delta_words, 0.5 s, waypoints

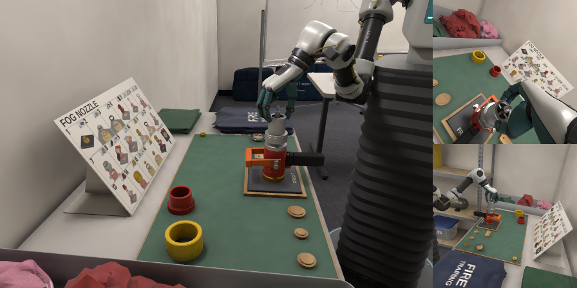R 162 267 760, 1 100 -1, -97 1 -23, 40, tips 15 18 124, 24 73 126, 7 73 125, -11 43 56, -22 42 51. Base. Camera 490, -1 42 91, 100 2 0

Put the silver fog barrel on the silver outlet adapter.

R left 1 away 2 tipaway 1 cw 48 close 14t501508499i499497499m500497499r500500499l500500500 B500500500
